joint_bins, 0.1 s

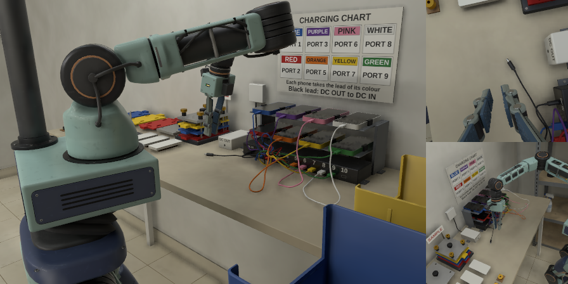R joints 16 78 85 97 -72 73 -31, 450 330 118, -8 20 -98, 94 33 -1, 19. Torso joints 397. Base. Camera -117 -689 417, 47 84 -28, 87 -50 -3

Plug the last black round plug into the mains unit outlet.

117 134 125 113 126 130 110 35 128 128 128 128
